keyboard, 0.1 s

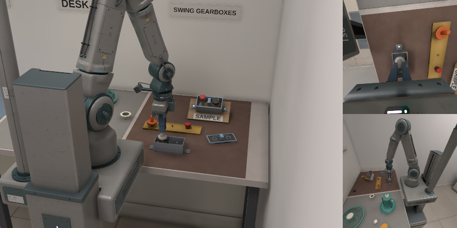R -28 765 1296, 1 100 1, 20 -1 98, 11. Base. Camera 856, 0 48 88, 100 0 0

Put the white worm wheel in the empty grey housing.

> f2 x11
